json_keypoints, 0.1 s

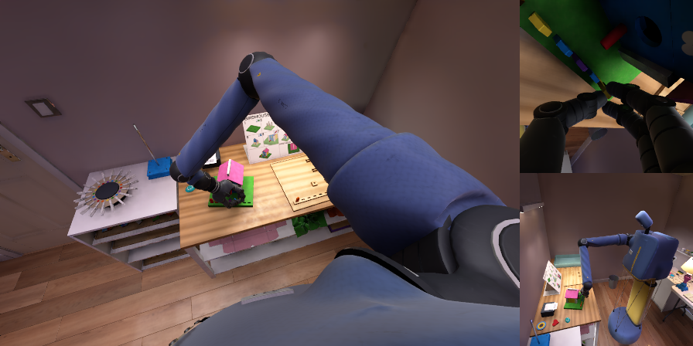R 652 -127 74, -2 -54 -84, 44 -76 47, 0, tips 0 -10 175, 15 9 178, -15 5 176. Base. Head -22 50. Camera 130 -31 912, 59 -24 -77, -37 -93 0
{"arm": {"points": [654.7, -62.7, 174.9, 648.0, -119.6, 69.0, 656.9, -134.8, 78.5], "thumb": [0.0, -10.0, 175.1], "index": [15.2, 8.5, 177.7], "middle": [-15.2, 4.6, 176.4]}, "base": [0.0, 0.0, 0.000], "head": [-0.382, 0.872]}

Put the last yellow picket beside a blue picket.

{"arm": {"points": [658.0, -56.9, 171.4, 649.3, -117.6, 67.8, 658.2, -132.5, 77.7], "thumb": [0.0, -6.0, 173.3], "index": [15.2, 2.5, 175.4], "middle": [-15.2, 3.9, 176.0]}}
